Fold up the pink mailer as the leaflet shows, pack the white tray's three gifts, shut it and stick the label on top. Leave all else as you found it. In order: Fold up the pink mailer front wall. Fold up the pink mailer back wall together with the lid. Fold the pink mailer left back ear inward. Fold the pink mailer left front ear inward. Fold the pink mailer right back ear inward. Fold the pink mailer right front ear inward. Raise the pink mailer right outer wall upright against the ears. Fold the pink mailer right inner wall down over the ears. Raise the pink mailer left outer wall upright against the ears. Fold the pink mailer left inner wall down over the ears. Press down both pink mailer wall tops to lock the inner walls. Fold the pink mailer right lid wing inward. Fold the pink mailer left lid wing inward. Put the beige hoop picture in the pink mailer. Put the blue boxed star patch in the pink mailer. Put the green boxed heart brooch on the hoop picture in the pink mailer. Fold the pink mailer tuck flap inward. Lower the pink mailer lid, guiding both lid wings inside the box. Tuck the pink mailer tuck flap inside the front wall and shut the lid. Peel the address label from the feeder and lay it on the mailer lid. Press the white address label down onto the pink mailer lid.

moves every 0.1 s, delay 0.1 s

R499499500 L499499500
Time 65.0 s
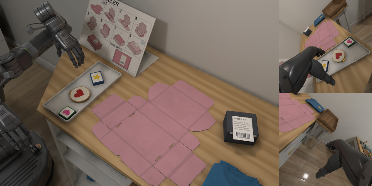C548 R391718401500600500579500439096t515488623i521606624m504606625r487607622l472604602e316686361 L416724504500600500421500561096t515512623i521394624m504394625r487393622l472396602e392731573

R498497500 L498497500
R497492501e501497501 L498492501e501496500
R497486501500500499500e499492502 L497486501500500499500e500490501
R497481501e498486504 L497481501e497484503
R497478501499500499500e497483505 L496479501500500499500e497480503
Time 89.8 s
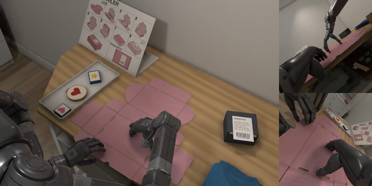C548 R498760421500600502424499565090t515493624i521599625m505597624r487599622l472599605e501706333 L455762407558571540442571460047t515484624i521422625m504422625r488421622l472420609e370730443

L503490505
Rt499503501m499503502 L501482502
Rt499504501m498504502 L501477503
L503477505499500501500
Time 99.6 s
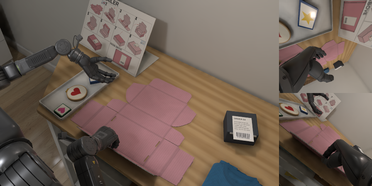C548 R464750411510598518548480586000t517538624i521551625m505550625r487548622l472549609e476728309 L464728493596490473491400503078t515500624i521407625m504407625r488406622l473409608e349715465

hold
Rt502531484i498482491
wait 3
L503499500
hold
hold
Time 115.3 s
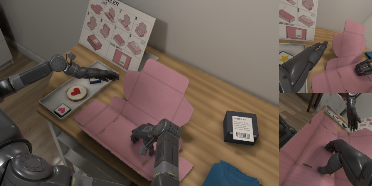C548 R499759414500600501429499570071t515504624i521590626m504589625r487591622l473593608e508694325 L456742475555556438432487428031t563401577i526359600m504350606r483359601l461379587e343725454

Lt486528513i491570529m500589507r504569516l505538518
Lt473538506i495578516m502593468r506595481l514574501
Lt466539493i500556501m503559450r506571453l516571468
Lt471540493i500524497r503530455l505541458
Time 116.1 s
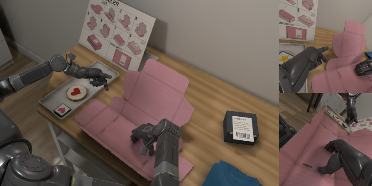C548 R499759414500600501429499570071t515504624i521590626m504589625r487591622l473593608e508694325 L456742475555556438432487428000t550413592i515440627m506456575r490460569l478462563e343725454

Rt500507500i500497500 L505505502506505501500t487544484i498505499
Rt500505500i500498500m500500501 L507508503509507501500t489533495i498503499l500500499
Rt500504500 L508510505512508502500t495510500i498502499
Rt500503500i500499500m500501500 L509511504513509502500t497504499i499505499
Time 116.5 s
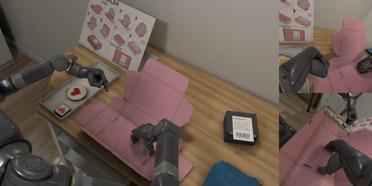C548 R499759414500600501429499570071t515503624i521590625m504588625r487591622l473593608e507694325 L458745477548564440426493433000t525454581i516447626m506457574r490460566l478461560e346724456

L509512504513510503500t498502499
Rt500502501m500502501 L509511504513510502500t498501499i499503499
L509511504513510502500t498500500i499502499
L509512503513510502500
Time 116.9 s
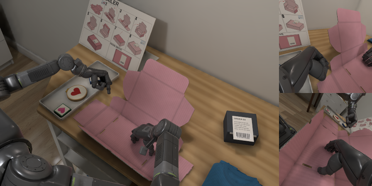C548 R499759414500600501429499570071t516503624i521590625m505588625r487591622l473593608e507694325 L460750478538576447417502444000t523456580i517451625m506457574r490460566l478461560e352722458

L509511503513509502500i499501500
L508510503512508502500
Rt499501500 L508509501511507502500i500501500
Ri500501500 L511509496507505501500t499500500
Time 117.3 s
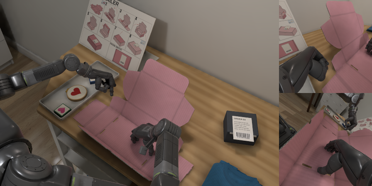C548 R499759414500600501429500570071t516503624i521590625m505588625r487591622l473593608e507694325 L463754480530584455411508454000t522456580i517451625m506457574r490460566l478461560e356720459

L515508490
L516507486
L513504485
L502497487
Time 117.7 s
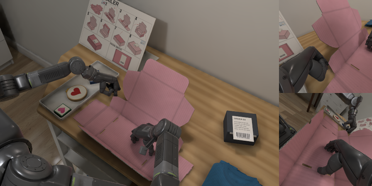C548 R499759414500600501429499570071t516503624i521590625m505588625r487591622l473593608e507694325 L468757476528586458410509458000t521456580i517452625m506457574r490460566l478461560e361721457

L492490488
L487487487
L490486484501501500500
L494486481506503499500
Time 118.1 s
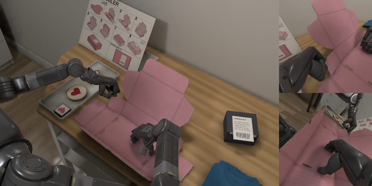C548 R499759414500600501429499570071t516503624i521590625m505588625r487591622l473593608e507694325 L465753469529586459410509458000t521456580i517451625m506457574r490460566l478461560e355722457

L499485479511505498500i500501500
L502488477514507497500
L505490476515507496500i500501500
L509494476515506496500
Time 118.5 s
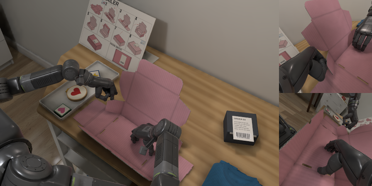C548 R499759414500600501429499570071t516503624i521590625m505588625r487591622l473593608e507694325 L465749462529591470408518466000t521456580i517452625m506457574r490460566l478461560e353724456

L512496477515506495500
L514499479514506495500
L516501482514505494500
L518504484514505493500
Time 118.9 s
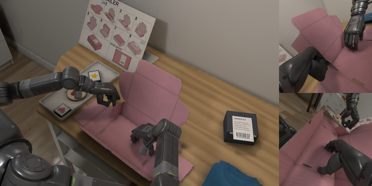C548 R499759414500600501429499570071t516503624i521590625m505588625r487591622l473593608e507694325 L470748453534593489407532481000t521456580i517454624m506457574r490460566l478461560e355726452

L520506486514504493500
L520509491511503495500i500498501
L521511495507502496500
L520513501504501497500i500497501
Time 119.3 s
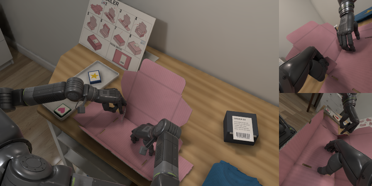C548 R499759414500600501429499570071t515503624i521590625m504588625r487591622l473593608e507694325 L477750449541591501409541490000t521456580i518454624m506457574r490460566l478461560e360729448

L519513504i499497501
L516511505
L511506505
L505494507
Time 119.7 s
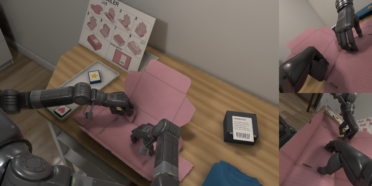C548 R499759414500600501429499570071t515503624i521590625m504588625r487591622l473593608e507694325 L485754450543590503410543492000t521456580i517452625m506457574r490460566l478461560e365729447

L500481510
L499468517499500501500
L497464519498500502500
L486470510499499504500
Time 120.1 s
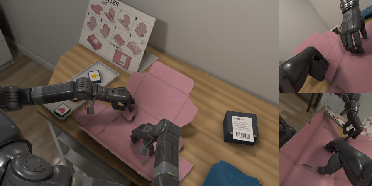C548 R499759414500600501429499570071t515503624i521590625m505588625r487591622l473593608e507694325 L484744456542591502410542491000t521456580i517451625m506457574r490460566l478461560e366724453

L472482495499500506500i500501500e482495511
L462493484499500507500e474500506
L460498480499500507500
L459500478500500507500
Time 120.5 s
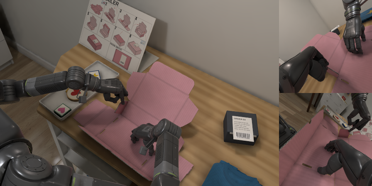C548 R499759414500600501429499570071t516503624i521590625m505588625r487591622l473593608e508694325 L471739451534594502406534490000t521456580i517452625m506457574r490460566l478461560e357724455

L459500478500501507500
L460500478500501508500
L460501478499500508500
L459501478500500508500
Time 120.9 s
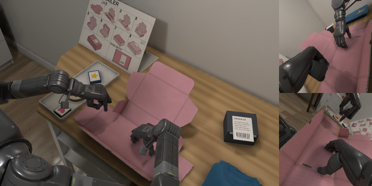C548 R499759414500600501429499570071t516503624i521590625m505588625r487591622l473593608e507694325 L453739442525597502404525491000t521456580i517452625m506457574r490460566l478461560e346725454

L460501478500501507500
L461503477500501507500
L464507478499500506500
L473513482499500505500
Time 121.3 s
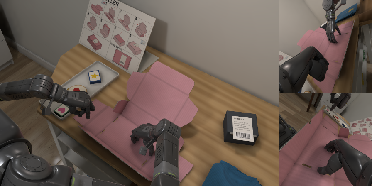C548 R499759414500600501429499570071t515503624i521590625m504588625r487591622l473593608e507694325 L439740434517599502402517491000t521456580i517452625m506457574r490460566l478461560e336724452

L485516488
L495512494
hold
hold
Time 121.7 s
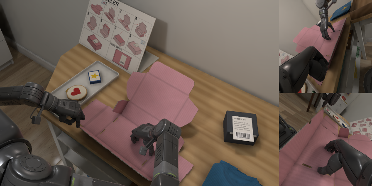C548 R499759414500600501429499571071t515503624i521590625m504588625r487591622l473593608e507694325 L433745429514599501401514491000t521456580i517452625m506457574r490460566l478461560e331725450

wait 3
L502500501
hold
L502500501
hold
hold
L502509501
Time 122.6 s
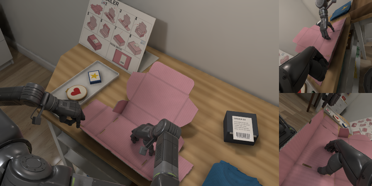C548 R499759414500600501429499571071t515503624i521590625m504588625r487591622l473593608e507694325 L433745429514599501401514491000t521456580i517452625m506457574r490460566l478461560e332725450

L502519501
L502525501
L503524502
L505517506i500499500
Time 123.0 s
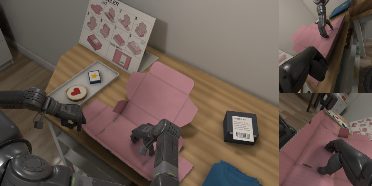C548 R499759414500600501429499571071t515503624i521590625m504588625r487591622l473593608e507694325 L434754429514599501401514491000t521456580i517454624m506457574r490460566l478461560e329726447

L507508510
L510501515i499497501
L513498518i499495502
L516495517500499501500i499495502m500500502
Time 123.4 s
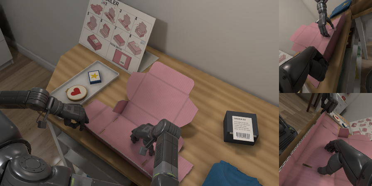C548 R498759414500600501429499571071t515503624i521590625m504588625r487591622l473593608e507695325 L437753434515599501401515491000t521456580i518454624m506456574r490460566l478461560e332725450

L518492514500500499500
L521489509500500496500
L522489505500500495500
L522491500500500495500
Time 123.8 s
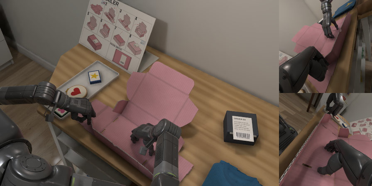C548 R499759414500600501429499571071t515503624i521590625m504588625r487591622l473593608e507694325 L445749438520598501402520491000t521456580i517452624m506457575r490460566l478461560e338726451

L523493497500500495500
L522496493500500495500m500500499
L521497490501500494500
L519500486501500494500
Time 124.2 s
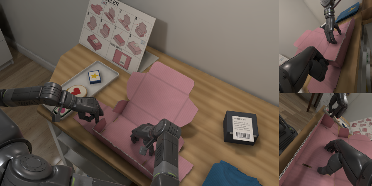C548 R499759414500600501429499571071t515503624i521590625m504588625r487591622l473593608e507694325 L453747435526597502404526492000t521456580i517452624m506457574r490460566l478461560e344728449

L516502482500500495500
L513504480500500495500i500498500
L510506480500499496500
L506508479500500497500i500499500
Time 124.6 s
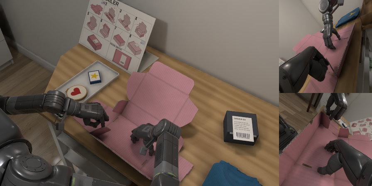C548 R499759414500600501429499570071t515503624i521590625m504588625r487591622l473593608e507694325 L459749426533594503406533491000t521456580i517451624m506457574r490460566l478461560e347733442

L502509478500500498500i500499501
L498510480
L496510481i500502500
L495509485i500501499
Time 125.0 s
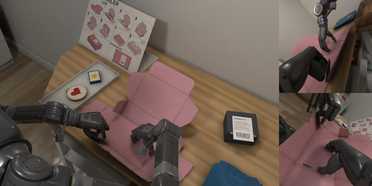C548 R499759414500600501429499571071t515503624i521590625m504588625r487591622l473593608e507694325 L458752419535594503407535491000t521456580i517451625m506457574r490460566l478461560e346736434

L495506489e495502494
L498497498i500501499
L499489505i499500500
L498480508i500502500
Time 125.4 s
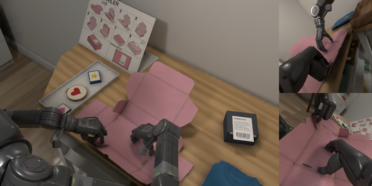C548 R499759414500600501429499570071t515503624i521590625m504588625r487591622l473593608e507694325 L457752417535594503407535491000t521456580i517451624m506457574r490460566l478461560e345736434

L496475507i500503499
L493472505500500501500i501505498
L490473503
L491478502i500500501
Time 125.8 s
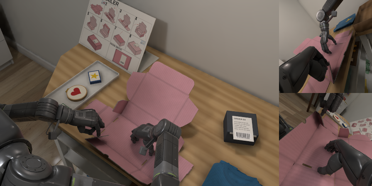C548 R499759414500600501429499571071t515503624i521590625m504588625r487591622l473593608e508694325 L454741418534594503406534491000t521456580i518455623m506457574r490460566l478461560e346735437

L493484501i500499501
L497491501
Li499498501
hold
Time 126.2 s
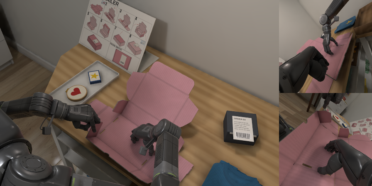C548 R499759414500600501429499571071t515503624i521590625m504588625r487591622l473593608e508694325 L452737418534594503406534491000t521456580i518453624m506457574r490460566l478461560e346734439

hold
Li500499500
hold
hold
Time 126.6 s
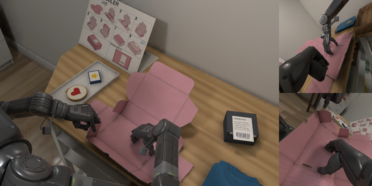C548 R499759414500600501429499571071t515503624i521590625m504588625r487591622l473593608e508694325 L452737419534594503406534491000t521456580i518454624m506457574r490460566l478461560e346734439

Li500498501e502493514
Li500498501e504486527
Le505481534
Le506480532
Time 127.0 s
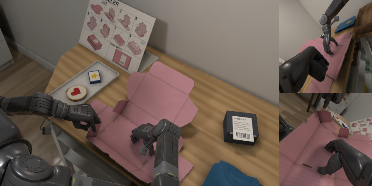C548 R499759414500600501429499571071t515503624i521590625m504588625r487591622l473593608e508695325 L452737418534594503406534491000t521456580i518453624m506457574r490460566l478461560e347730447

Le507480529
hold
hold
hold
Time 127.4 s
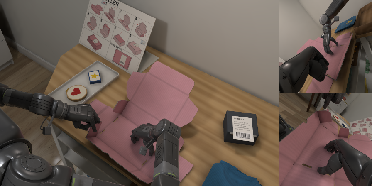C548 R499759414500600501429499570071t515503624i521590625m504588625r487591622l473593608e508695325 L452737419534594503406534491000t521456580i518453624m506457574r490460566l478461560e349725455

Lt500499502i499497501m500500501
Lt499501516i498484504m500499510r500501504l500500501
Lt497516536i500466504m499491529r499499523l501503512
Lt495545540i501456501m498464546r498475549l499492536
Lt496550526i503462498m498442539r498448550l495461546
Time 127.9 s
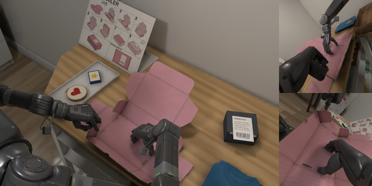C548 R499759414500600501429499570071t515503624i521590625m504588625r487591622l473593608e508695325 L452737419534594503406534491023t518472617i517423629m505447606r489458593l478464576e349725454

Lt498539506i504473495m499449519r498437529l493439530
Lt499518498i503486496r500461507l495445505
Lt499508498m500490499r500480498l500474495
Li501494498l501491496
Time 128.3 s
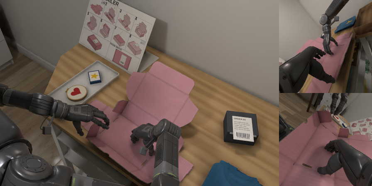C548 R499759414500600501429499570071t515503624i521590625m504588625r487591622l473593608e508695325 L452737419534594503406534491096t515512623i520399626m504396625r488398623l472400605e349725454

R500511496 L501499501t500494501i501499500m500503500r500499499l501509504
R501502493499503501500t499500500m500503500r500501500l500501500 L500494502t500488502i500505500m500509500r500508499l500505503
R502490488499507501500t500498500i500503500m500504500r500503500l500502499 L500488502500499501500t500488501i500509500m500512500r500511500l500505502e505495505
R504473484500511500500t501495500i500504500m500504500r500504500l500503499 L501488497500494501500t500488500i500510499m500512500r500511500l500505502e513502495
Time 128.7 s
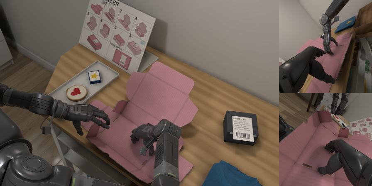C548 R499759412500600500431500572072t514504624i521591625m504591625r487592622l473593608e508693322 L452735419534594503406534491087t515503625i521403626m504401625r488401622l473405607e350724455

R504458482501514500500t501496500 L503493490500488501500t500490500i500509499m500512500r500512500l500511502e520513481
R507455479501516502500t500497500 L504500486499483501500t500489500i500511500m500512500r500511500e523521469
R512457477501519504500 L506504485500482501500t500488500i500513500m500512500r500511500
R520467477503521507500 L507506485500482501500t500497500i500502500m501500500r500506500l500502500
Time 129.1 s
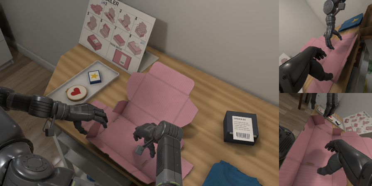C548 R502744405498600501447498585080t515499624i521594625m504594625r487595622l473596607e509684308 L453733416531595508409532475059t515490625i521416625m504417625r488415622l473416609e358730445

R525478477504521509500 L508507485500482501500t501486498i500507499m500503499r500506500l500504500
R528487477505521511500 L508507485500481500500t500499500i500503500m500504500r500503500l500504500
R529490477505521511500 L507508485500481501500t500498500m500505500r500503500l500503500
R530492478505522511500 L507507486500482501500t500496500i500503500m500501500
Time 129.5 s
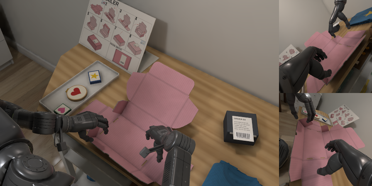C548 R512735395487599509475488596080t515499624i521594625m504594625r487595622l473596607e506678294 L457736410527595515418531452044t515481624i521423625m504422625r488422622l473420609e367736430

R529492479505521511500 L507507487499483501500t500501500i500501500m500501500
R524493482504517509500 L507512488499484500500e518502473
R518495486503513507500 L507518491500486501500i500499500e515499483
R509497494502507504500 L506523497500491501500t500501500e507499493
